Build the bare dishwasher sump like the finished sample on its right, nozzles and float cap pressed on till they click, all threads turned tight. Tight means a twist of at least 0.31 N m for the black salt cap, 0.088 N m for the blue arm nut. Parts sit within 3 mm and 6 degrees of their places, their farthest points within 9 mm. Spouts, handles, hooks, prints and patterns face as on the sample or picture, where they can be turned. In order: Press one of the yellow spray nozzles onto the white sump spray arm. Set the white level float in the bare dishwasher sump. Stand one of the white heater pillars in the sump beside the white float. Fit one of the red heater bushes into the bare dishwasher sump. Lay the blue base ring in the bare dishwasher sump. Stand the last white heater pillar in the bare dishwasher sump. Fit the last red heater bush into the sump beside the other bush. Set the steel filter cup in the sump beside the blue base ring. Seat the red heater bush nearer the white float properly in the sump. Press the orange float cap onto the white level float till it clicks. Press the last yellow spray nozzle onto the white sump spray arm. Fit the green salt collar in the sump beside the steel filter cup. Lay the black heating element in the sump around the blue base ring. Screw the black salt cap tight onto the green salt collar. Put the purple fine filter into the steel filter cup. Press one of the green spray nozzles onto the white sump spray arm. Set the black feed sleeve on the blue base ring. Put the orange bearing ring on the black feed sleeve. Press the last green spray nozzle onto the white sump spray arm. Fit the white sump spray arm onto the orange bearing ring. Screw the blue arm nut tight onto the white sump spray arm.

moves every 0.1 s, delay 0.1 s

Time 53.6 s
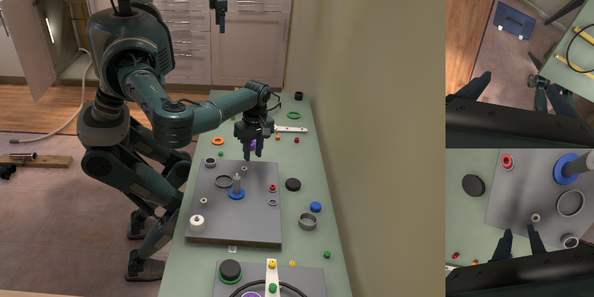C536 R523660470501600500412501452031e472595412 L495620651500600500515500401110e422566666

R535505539
R535508539
R535509538
R535509538e534500539
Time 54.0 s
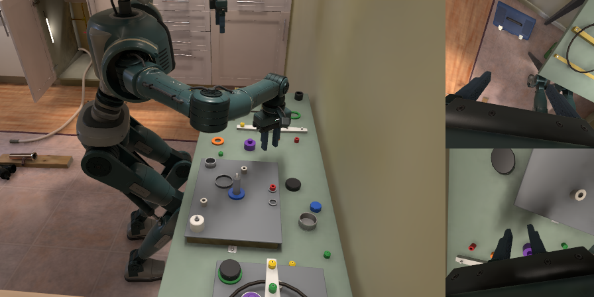C536 R538662486500600500412500452031e492594425 L496619651500600500515500401110e422567666

R535510538
R535510538
R534512538
R534511536
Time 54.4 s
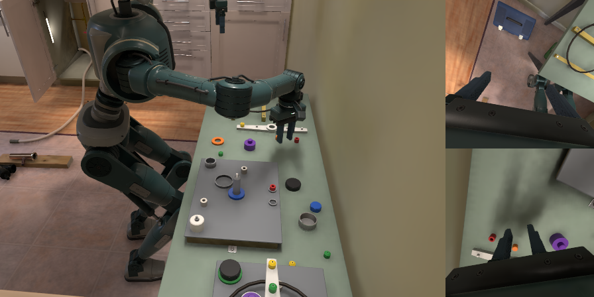C536 R553666501500600500412500452031e505596443 L496619651500600500515500401110e422567666

R531511533
R523508525
R515506516
R508503507
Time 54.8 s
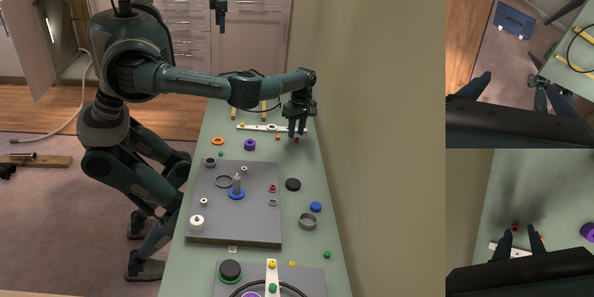C536 R564670514500600500412500452031e513600461 L496620651500600500515500401110e422567666

hold
hold
hold
hold
